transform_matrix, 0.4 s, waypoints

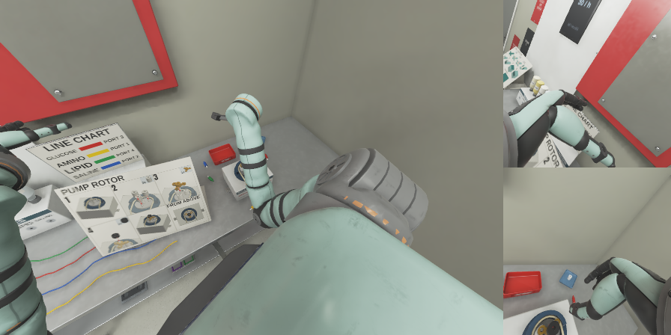R 411 -378 323, 26 1 -97, 40 -91 10, 27, tips 12 12 104, 13 67 106, 5 37 62. L 507 47 522, 62 -75 -21, -76 -65 8, 81, tips 13 10 103, 18 -89 104, 3 -89 105. Base. Head -45 52. Camera 46 -53 724, 44 -44 -79, -71 -71 0
right matrix: 0.877 0.404 0.262 0.411 0.417 -0.909 0.005 -0.378 0.240 0.105 -0.965 0.323; gripper: 0.027; thumb: 0.012 0.012 0.104; index: 0.013 0.067 0.106; middle: 0.005 0.037 0.062
left matrix: 0.198 -0.755 0.625 0.507 -0.114 -0.651 -0.751 0.047 0.974 0.077 -0.215 0.522; gripper: 0.081; thumb: 0.013 0.010 0.103; index: 0.018 -0.089 0.104; middle: 0.003 -0.089 0.105
base: 0.000 0.000 0.000
head: -0.784 0.903

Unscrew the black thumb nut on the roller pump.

right matrix: 0.874 0.485 0.000 0.400 0.485 -0.874 0.002 -0.374 0.001 -0.002 -1.000 0.206; thumb: 0.012 0.012 0.105; index: 0.013 0.066 0.105
left matrix: 0.198 -0.755 0.625 0.507 -0.114 -0.651 -0.751 0.047 0.974 0.078 -0.215 0.522
head: -0.782 0.901
